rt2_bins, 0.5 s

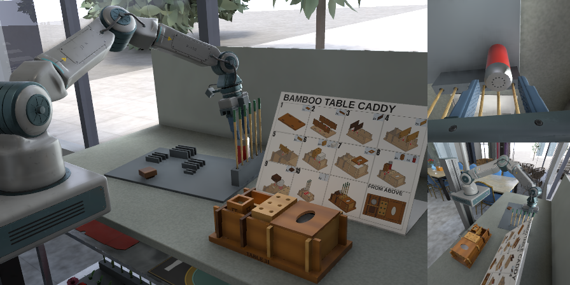R 713 -71 925, 3 -21 -98, 99 15 0, 54. Base. Camera -325 -913 1345, 69 65 -32, 66 -75 -7

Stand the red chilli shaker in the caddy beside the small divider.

0 127 128 114 127 127 128 131 128 128 128
